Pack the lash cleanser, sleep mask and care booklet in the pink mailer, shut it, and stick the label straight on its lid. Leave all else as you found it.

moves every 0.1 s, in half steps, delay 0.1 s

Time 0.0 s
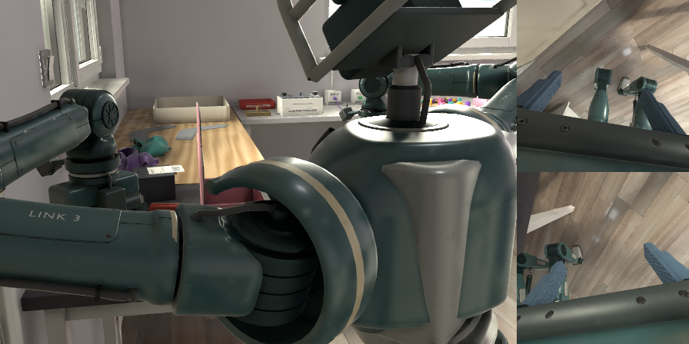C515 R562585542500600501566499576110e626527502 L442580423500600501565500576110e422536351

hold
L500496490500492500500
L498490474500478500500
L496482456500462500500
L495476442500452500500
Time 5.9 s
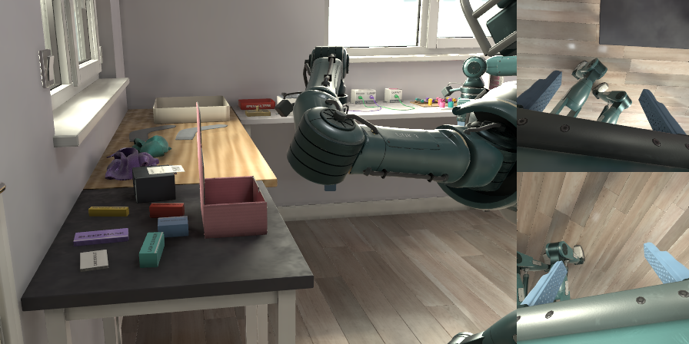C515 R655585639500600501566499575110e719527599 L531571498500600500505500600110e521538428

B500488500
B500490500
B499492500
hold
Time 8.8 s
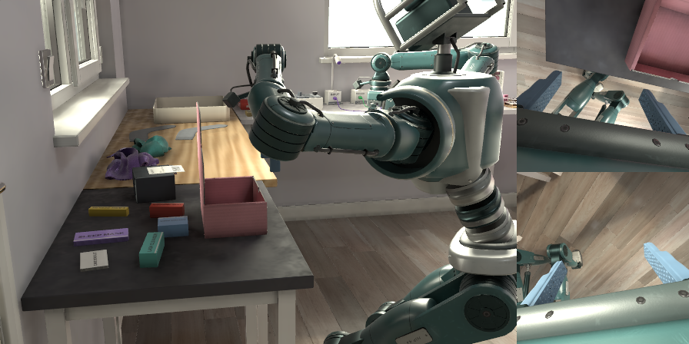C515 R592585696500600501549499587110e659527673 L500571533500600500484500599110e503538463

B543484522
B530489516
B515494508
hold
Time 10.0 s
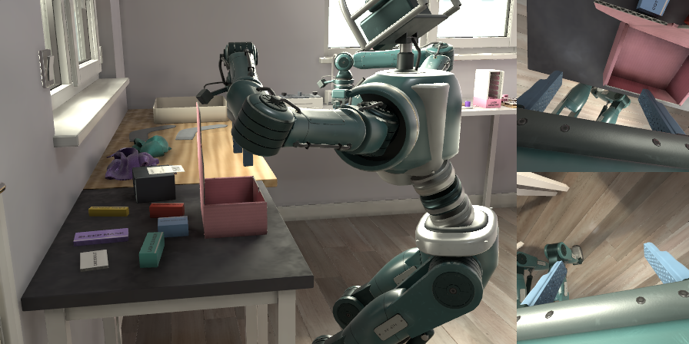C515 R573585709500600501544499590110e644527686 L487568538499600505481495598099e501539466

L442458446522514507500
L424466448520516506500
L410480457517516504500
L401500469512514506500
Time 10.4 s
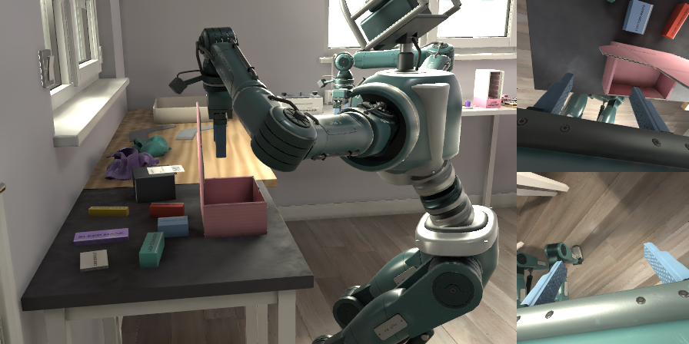C515 R573585709500600501544499590110e644527686 L472561527497598520492480598080e507543460

L397516481507512505500
L396530495503508503500
L397542505499506504500
L399550515495504505500e458492540
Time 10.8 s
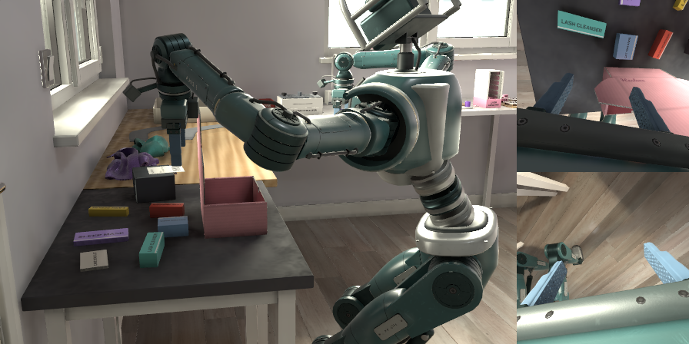C515 R573585709500600501544499590110e644527686 L451566525496597523499477597080e502543464

L403554522493500506500e455488547
L406558530489498507500
L409564533487494507500
L414566538486490509500
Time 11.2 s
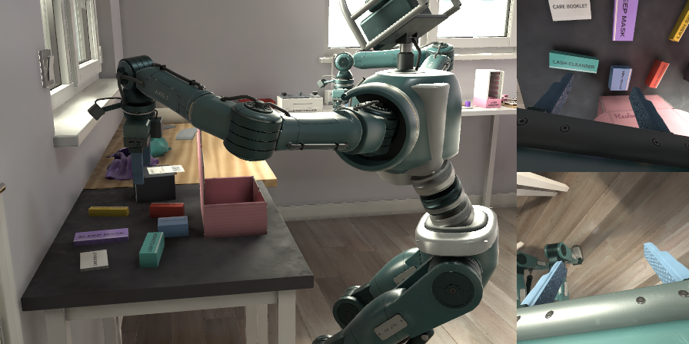C515 R573585709500600501544499590110e644527686 L431578530493598517499483599080e492542476

L418566544486486509500
L423566550482482512500
L430566553480480513500
L446556549482478512500
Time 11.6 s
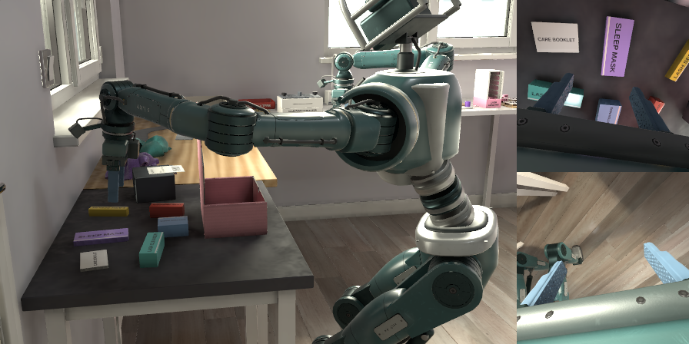C515 R573585709500600501544499590110e644527686 L415591539485599504488494599080e483544492

L460542540486480511500e477504563
L477522526492488508500
hold
hold
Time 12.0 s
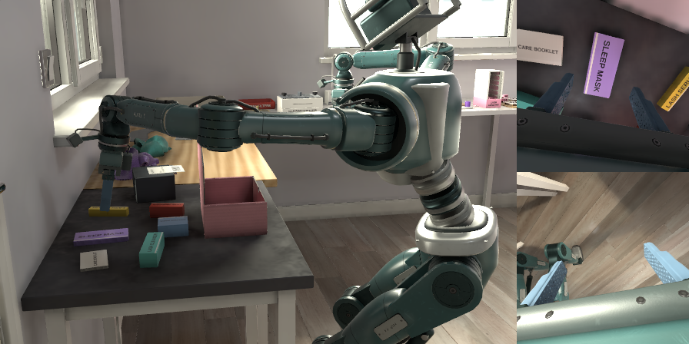C515 R573585709500600501544499590110e644527686 L410597545480598496479500598080e480545501

hold
L498522500
L496544499
L491564496
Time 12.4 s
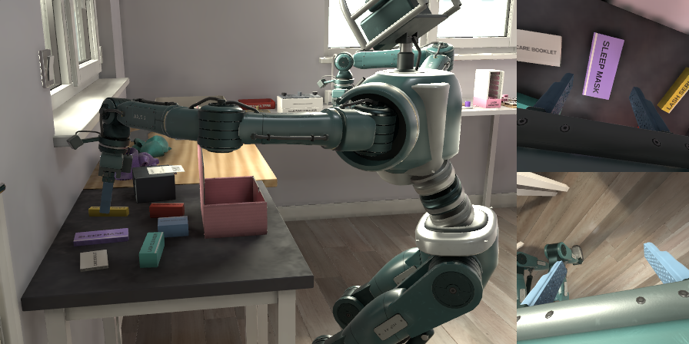C515 R573585709500600501544499590110e644527686 L409601545480598496479500598080e480547501

L489568496
L489566496
L489554498500500500473
L492538500
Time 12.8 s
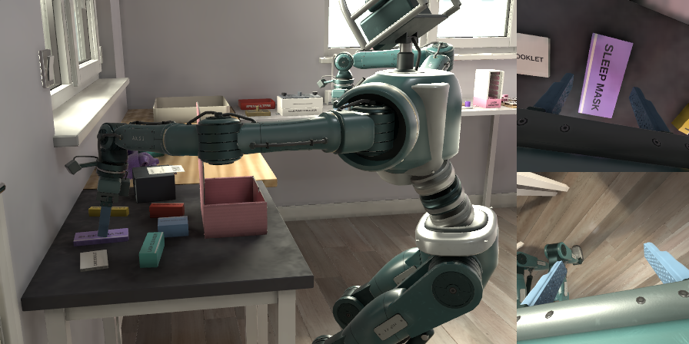C515 R573585709500600501544499590110e644527686 L407614544480598496479500598080e479553503

L494526499
hold
L500504500
hold
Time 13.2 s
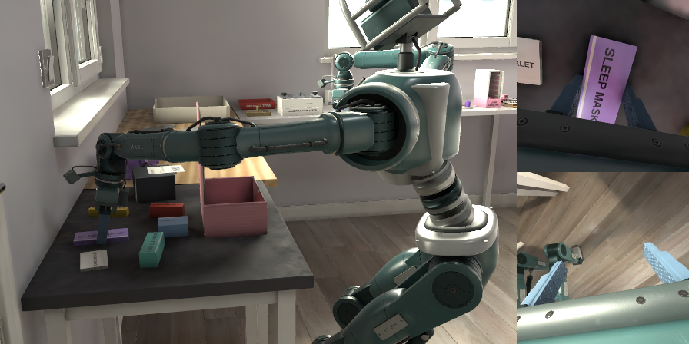C515 R573585709500600501544499590110e644527686 L406617544480598496479500598055e479554504

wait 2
L500502500
L500490500
L500474500e501480496
L500458500
L500452500
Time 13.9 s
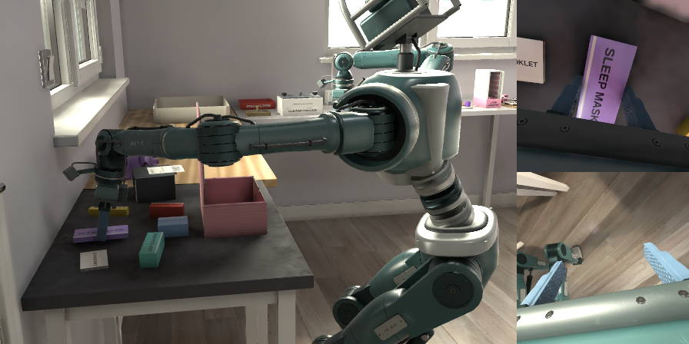C515 R573585709500600501544499590110e644528686 L406613544479598496479500598055e479551504

L500456500
L500462500
L500478500
hold
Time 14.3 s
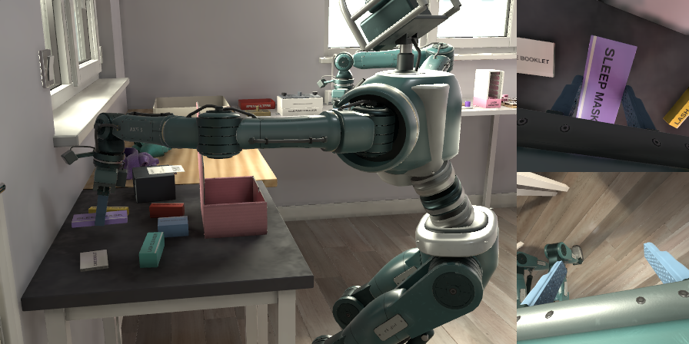C515 R573585709500600501544499590110e644527686 L406605544480598496479500598055e479548504

hold
hold
L514482489500510500500
L527462475500520502500
L542440462500530502500
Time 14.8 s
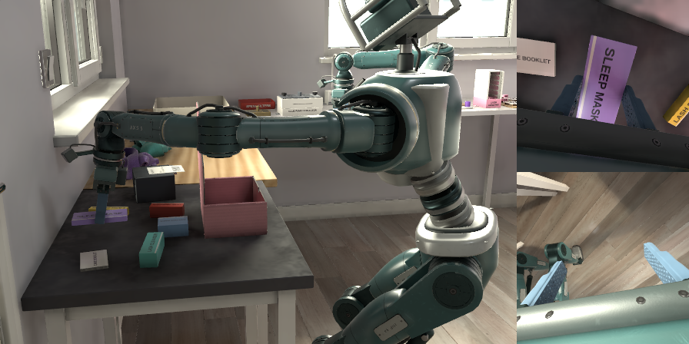C515 R572585709500600501544499590110e644527686 L408603542479598496483500599055e481547498

L554432457500538502500
L562428455501540504500
L565428454501540504500
L570428457501540504500e550484425
